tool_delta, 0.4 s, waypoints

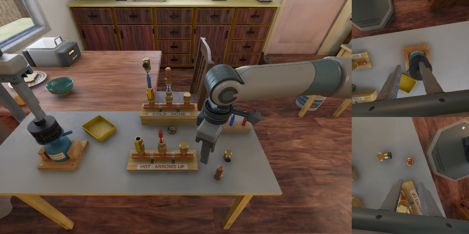R 102 465 322, 0 100 1, -51 1 -86, 40. L -409 329 358, 0 100 0, -100 0 0, 45. Base. Head 0 43. Camera 587, 0 69 73, 100 0 0

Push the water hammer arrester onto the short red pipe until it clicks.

R551492531500501500500 L500500500 B500500500
